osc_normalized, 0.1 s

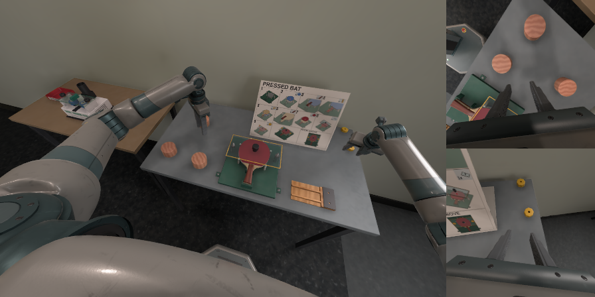R 784 -456 913, 45 -13 -88, -27 -96 0, 51. L 645 287 989, 0 -1 -100, 69 72 0, 51. Base. Camera 129 21 1564, 59 18 -79, 29 -96 0

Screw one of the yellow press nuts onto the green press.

[0.002, -0.005, -0.003, 0.000, 0.000, 0.000, 0.20, 0.000, 0.000, 0.000, 0.000, 0.000, 0.000, 0.20, 0.000, 0.000, 0.000]
